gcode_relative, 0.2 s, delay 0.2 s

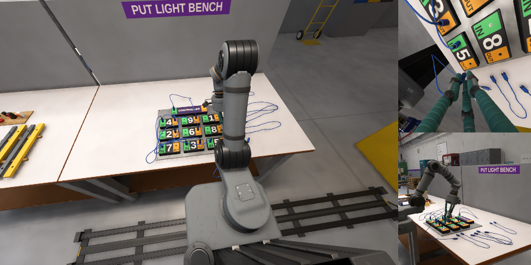R 420 -39 102, -42 -12 -90, 87 23 -44, 16. Base. Head -8 55. Camera 11 159 714, 57 -8 -82, -14 -99 0

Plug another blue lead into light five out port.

G91 G1 X0.5 Y-0.1 Z-0.5 A0.0 B0.0 C0.0 S6.9
